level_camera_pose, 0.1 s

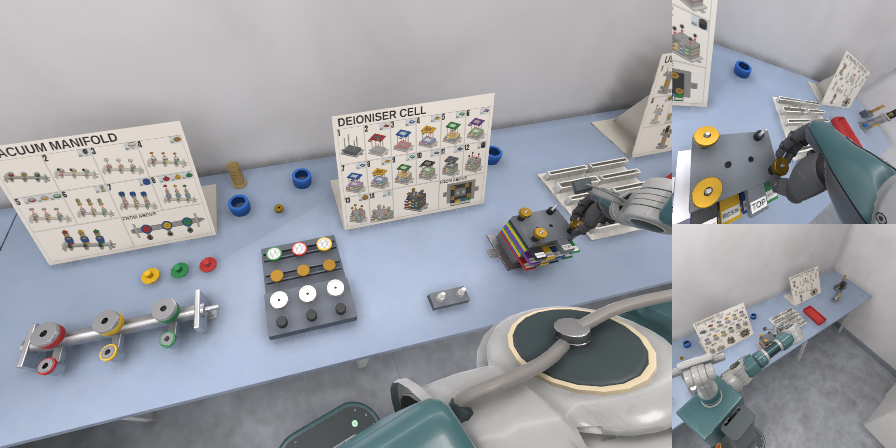R 553 581 402, 0 100 1, 49 -1 87, 23, tips 15 26 125, 24 64 125, 7 63 125, -10 40 66, -21 39 60. Base. Head -27 55. Camera 713, 0 82 57, 100 0 0
R638645351500600501549499587023t500500500i500500500m500500500r500500500l500500500 B500500500 E500500

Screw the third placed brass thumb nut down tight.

R638645351500600501560499580020t500499500i500496500m500495500r500500499
